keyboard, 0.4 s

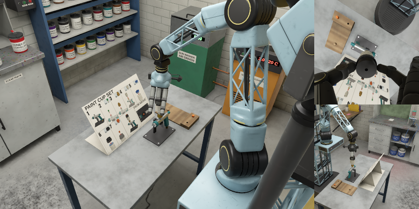R 34 789 1032, 0 100 0, -20 0 -98, 54, tips 0 -40 163, 30 123 158, 0 37 165, -30 121 160. Base. Camera 1064, 1 62 78, 100 -2 0

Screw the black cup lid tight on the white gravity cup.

> a1 e10 x6 thumb 0 1 2 middle 0 -3 -3
